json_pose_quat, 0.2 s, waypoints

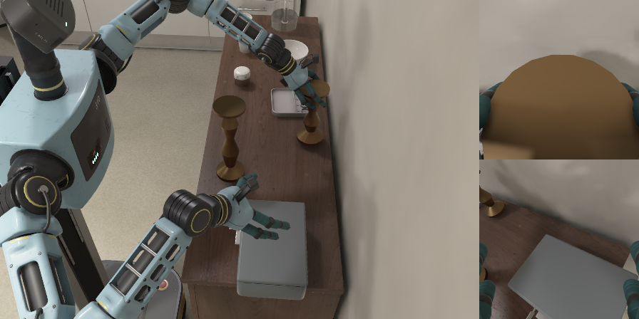R 506 -120 289, 60 56 -57, 55 -81 -22, 112, tips 19 -66 131, 19 66 131, -19 66 131, -19 -66 131. L 658 402 187, 69 0 -73, 0 -100 0, 76, tips 19 49 132, 19 -43 131, -19 -27 131, -19 30 131. Camera 498 -719 1052, -5 69 -72, 100 7 0
{"right": {"position": [0.506, -0.120, 0.289], "rotation": [0.227, -0.860, -0.214, -0.404], "gripper": 0.112, "thumb": [0.019, -0.066, 0.131], "index": [0.019, 0.066, 0.131], "middle": [-0.019, 0.066, 0.131], "ring": [-0.019, -0.066, 0.131]}, "left": {"position": [0.658, 0.402, 0.187], "rotation": [0.001, 0.929, -0.001, 0.369], "gripper": 0.076, "thumb": [0.019, 0.049, 0.132], "index": [0.019, -0.043, 0.131], "middle": [-0.019, -0.027, 0.131], "ring": [-0.019, 0.030, 0.131]}}

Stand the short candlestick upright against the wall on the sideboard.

{"right": {"position": [0.505, -0.120, 0.289], "rotation": [0.228, -0.859, -0.214, -0.405]}, "left": {"position": [0.676, 0.403, 0.184], "rotation": [0.000, 0.929, -0.001, 0.370], "gripper": 0.061, "thumb": [0.019, 0.020, 0.131], "index": [0.019, 0.002, 0.120], "middle": [-0.019, 0.017, 0.106], "ring": [-0.019, -0.016, 0.107]}}
